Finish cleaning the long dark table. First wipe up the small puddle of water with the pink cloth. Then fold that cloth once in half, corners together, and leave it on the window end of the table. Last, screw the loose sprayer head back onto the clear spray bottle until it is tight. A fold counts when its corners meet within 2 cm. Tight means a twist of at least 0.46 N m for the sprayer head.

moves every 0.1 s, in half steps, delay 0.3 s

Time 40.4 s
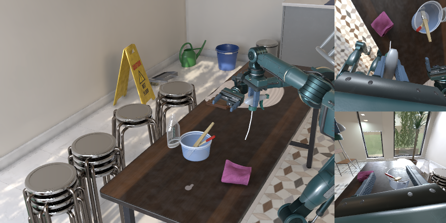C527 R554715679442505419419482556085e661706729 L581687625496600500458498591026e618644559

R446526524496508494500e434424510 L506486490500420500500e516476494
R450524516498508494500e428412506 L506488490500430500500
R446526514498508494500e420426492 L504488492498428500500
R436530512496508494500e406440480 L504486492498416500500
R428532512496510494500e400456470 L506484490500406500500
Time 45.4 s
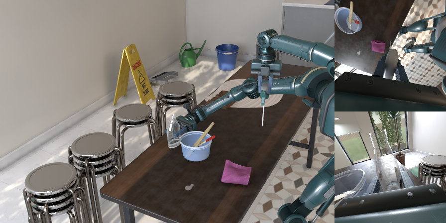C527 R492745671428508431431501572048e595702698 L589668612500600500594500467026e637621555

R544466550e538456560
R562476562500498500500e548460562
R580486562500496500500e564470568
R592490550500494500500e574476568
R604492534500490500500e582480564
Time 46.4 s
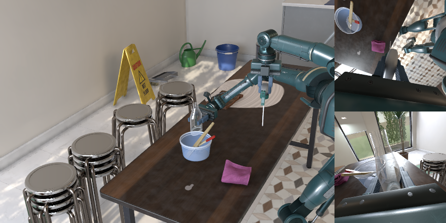C527 R524739688434509426426500567048e619690722 L589668612500600500594500467026e637621555

R606500460498478500500
R598500446500476500500
R590502430500474500500
R582502418500472500500
R572502408500472500500
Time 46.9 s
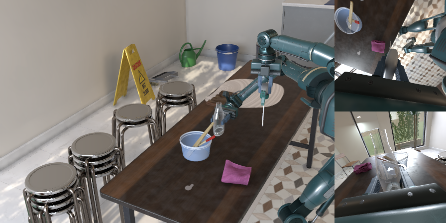C527 R552739682446509416416501554048e638686730 L589668612500600500594500467026e637621555

R564502406500474500500
R558502402500476500500
R554500400500476500500
R550500398500478500500
R546500398500480498500
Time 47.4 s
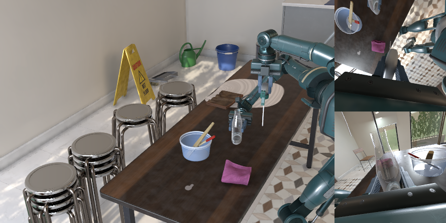C527 R572739660467509406406500533048e643685731 L589668612500600500594500467026e637621555

R542502398500482498500
R536500398500482500500
R534500396500482500500
R532500400500484500500e432518472
R528500416500488500500
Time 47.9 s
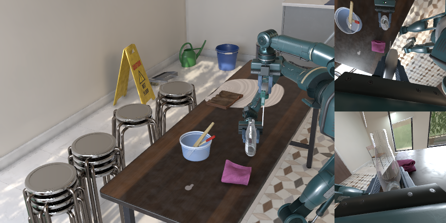C527 R584739633485509402401501515048e635687729 L589668612500600500594500467026e637621555

R520500436500490500500
R512502466500494500500
R504500488
hold
hold
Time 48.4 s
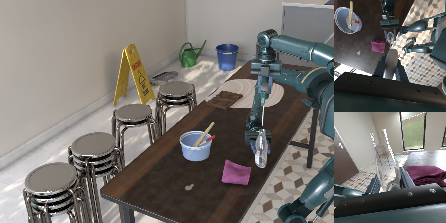C527 R591739611497509400400501503048e620692722 L589668612500600500594500467026e637621555

L502512498
L504526496
L504534498
L504534500
L502536504
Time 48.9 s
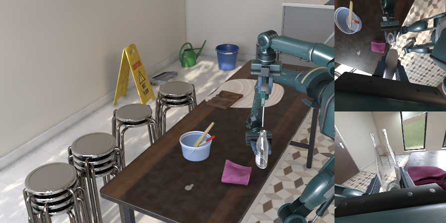C527 R591739611497509400400501503048e619692722 L589670611500600500594500467026e637621554

L504538508
L504544512
L504548512
L504552512
L504558510
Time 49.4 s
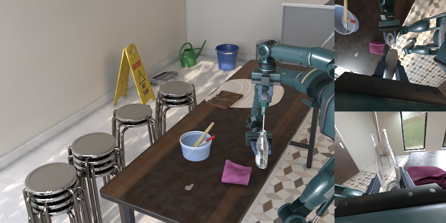C527 R591740611497509400400501503047e619692722 L590680612500600500594500467026e636622553

L504562508
L502564506
L502566506
L502564504
L502556502
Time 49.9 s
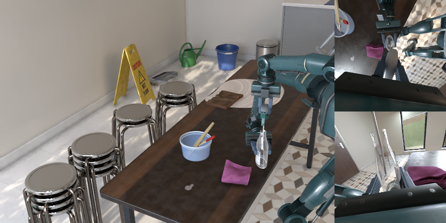C527 R591740611497509400400501503047e619692722 L591695615500600500594500467026e634624554

L500546500
L500526500e488510500
Le492506496
L500500500
hold
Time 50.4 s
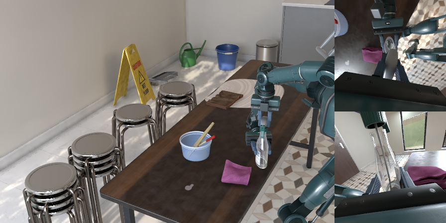C527 R591740611497509400400501503047e619692722 L591709615500600500594500467026e630628556

hold
L500498504
L498498508
L500500508
hold
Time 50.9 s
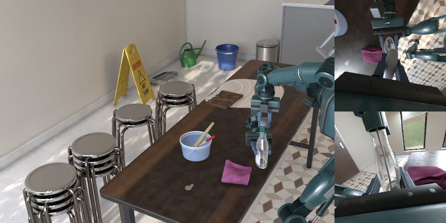C527 R591740611497509400400501503047e619692722 L591709615500600500594500467026e629629556

L500504502
L500506500e492506496
L500510500e488510492
L500510500e488512492
L500510500e490510496
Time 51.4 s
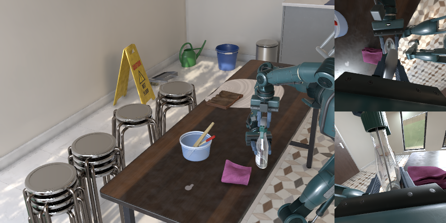C527 R591739611497509400400501503047e619692722 L591710617500600500594500467026e629629557

L500508500
L500508500
L500510500
L500510500
L500510500
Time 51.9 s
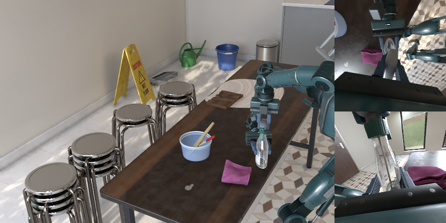C527 R591739611497509400400501503047e619692722 L591712617500600500594500467026e626632555

R500500500 L500500500
R500498500
hold
hold
hold
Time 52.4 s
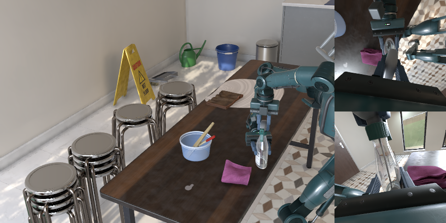C527 R591740611497509400400501503047e619692722 L591713617500600500594500467026e626632556

hold
hold
L500500498500516500500
L500502498500540500500
L500504498500566500500
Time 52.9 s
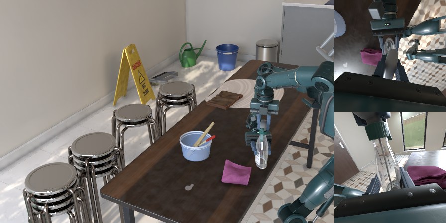C527 R591740611497509400400501503047e619692722 L591713617500600500594500467026e626632556

L500504500500584500500
L500504500500594500500
L500504500500600500500
L502504498500598500500
L502504498500598500500
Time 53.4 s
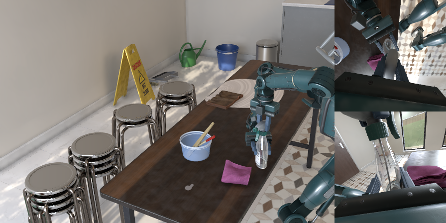C527 R591740611497509400400501503047e619692722 L591713617500600500567500426026e623635553

L502504498500598500500
L500504500498598498500
L500504500498598498500
L500504500498598498500
L502504498500598500500
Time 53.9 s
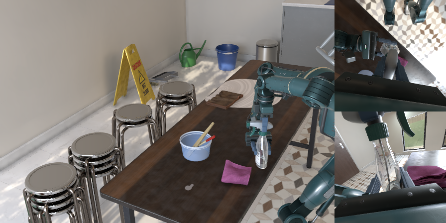C527 R591740611497509400400501503047e619692722 L591713617499600500486500401026e617642548

L502504498500598500500
L502502500500598500500
L500504500500598498500
L502504500500598498500
L502504500500600498500
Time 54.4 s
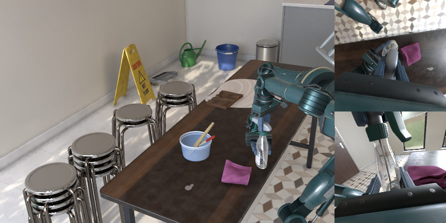C527 R591740611497508400400501503047e619692722 L591713617499600500415499447026e613649545

L502502500498598498500
L502504500498598498500
L502504500500598498500
L504504500500598496500
L504502500498598496500
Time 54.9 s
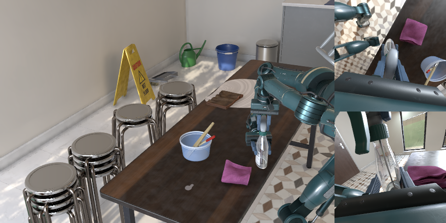C527 R591740611497508400400501503047e619692722 L591713617498600500405498531026e610655544

L504504500498600498500
L504504498498600498500
L504504498498598498500
L502502498496598498500
L502502498496598500500
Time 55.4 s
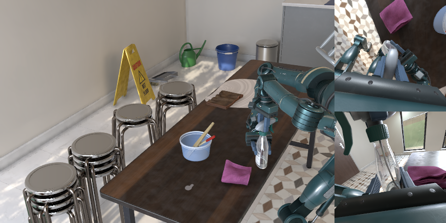C527 R591740611497508400400501503047e619692722 L591713617499600501463498593026e608661543

L502504498498598500500
L502504498498598500500
L502504498498586500500
L502504498498550500500
L502502498498518498500
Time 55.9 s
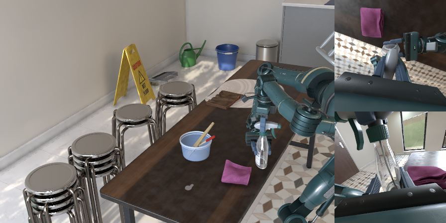C527 R591740611497509400400500503047e619692722 L591713617499600501548499588026e607666543

hold
L502502500498500500500
L500500500500500500500
hold
hold
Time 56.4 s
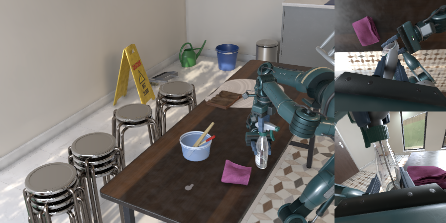C527 R591740611497509400400500503047e619692722 L591714617500600500573500569026e606667543

hold
L500500500
hold
hold
hold
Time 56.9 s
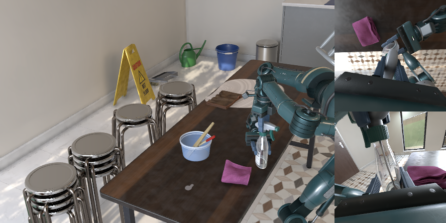C527 R591740611497509400400500503047e619692722 L591713617500600501573500569026e606667543

L500500500500500500520
hold
hold
hold
L500498500
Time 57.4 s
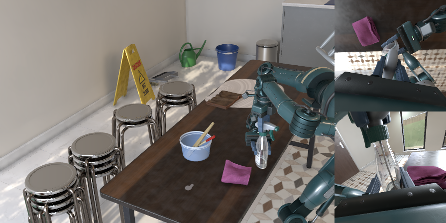C527 R591740611497509400400501503047e619692722 L591713617500600501573500569033e606667543

L502482500
L502462498498498500500
L502448500498490500500
L500446500500478500500
L500462500500446500500
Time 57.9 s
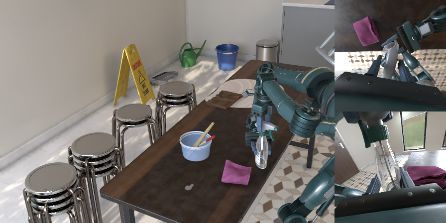C527 R591740611497509400400501503047e619692722 L591711617500600501573500569046e606667543

L500484500498410500500
L500498500498388500500
L500500500500384500500
L500500500500382500500
L500500500500382500500
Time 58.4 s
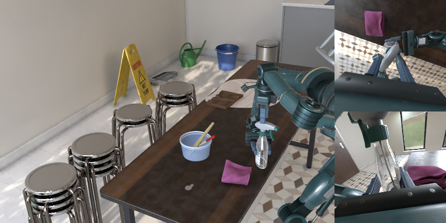C527 R591740611497509400400501503047e619692722 L591702617500600499533501595046e608660545

L498500500500382500500e510474500
L500500500500384500500
L500500500500382500500
L500500500498382500500
L500500500498382500500
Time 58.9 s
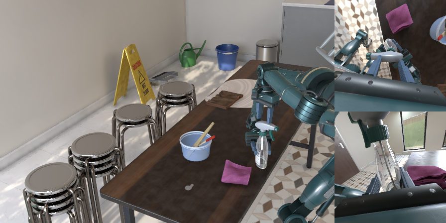C527 R591740611497509400400501503047e619692722 L591702617500600500434500575046e610655544

L500500500500384500500e514470504
L500500500500384500500
L500500500500384500500
L500518500500410500500
L500538500500446500500
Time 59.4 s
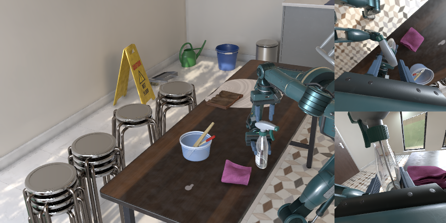C527 R591740611497509400400501503047e619692722 L591702617500600500402499481046e613648545

L500554500500476500500
L502556500500492500460
L502538500500498500460
L500516500500500500460
L500502500500502500465
